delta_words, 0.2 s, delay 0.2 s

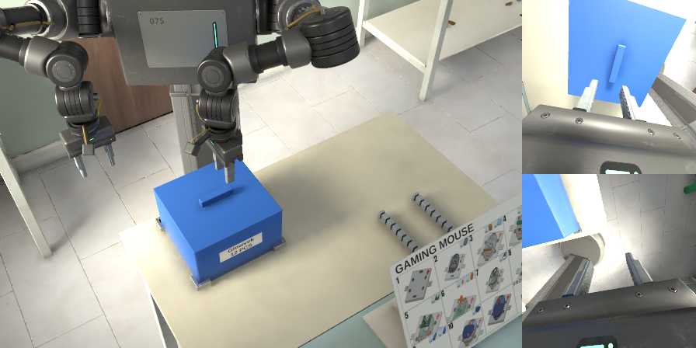R -414 1005 970, -1 100 1, -85 0 -52, 58. L -108 1013 952, -1 100 0, -52 0 86, 40. Base. Camera 2078, -2 73 68, 100 2 0

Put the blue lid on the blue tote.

R right 1 tipaway 0 L right 23 up 23 near 1 tipaway 0 B500500500
